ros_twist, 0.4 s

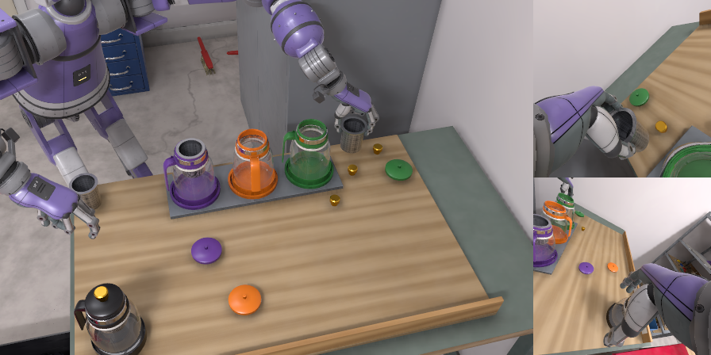R 530 -300 251, 0 0 -100, 82 57 0, 86, tips 15 -4 124, 24 97 125, 6 97 126, -10 40 66. L 642 427 119, 0 0 -100, -71 -71 0, 53, tips 15 -14 125, 24 -82 125, 6 -81 125, -10 -41 61. Base. Camera 1281 -475 1125, -49 46 -74, 68 73 0

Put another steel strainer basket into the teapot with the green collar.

right_twist: {linear: {x: 0.000, y: 0.000, z: 0.000}, angular: {x: 0.00, y: 0.00, z: 0.00}}
right_gripper: {position: 0.086}
right_thumb: {thumb_x: 0.000, thumb_y: 0.000, thumb_z: 0.000}
right_index: {index_x: 0.000, index_y: 0.000, index_z: 0.000}
right_middle: {middle_x: 0.000, middle_y: 0.000, middle_z: 0.000}
right_ring: {ring_x: 0.000, ring_y: 0.000, ring_z: 0.000}
left_twist: {linear: {x: -0.009, y: -0.034, z: 0.204}, angular: {x: 0.01, y: 0.00, z: -0.05}}
left_gripper: {position: 0.038}
left_thumb: {thumb_x: 0.000, thumb_y: 0.000, thumb_z: 0.000}
left_index: {index_x: 0.000, index_y: 0.000, index_z: 0.000}
left_middle: {middle_x: 0.000, middle_y: 0.000, middle_z: 0.000}
left_ring: {ring_x: 0.000, ring_y: -0.001, ring_z: -0.007}
cmd_vel: {linear: {x: 0.000, y: 0.000}, angular: {z: 0.000}}
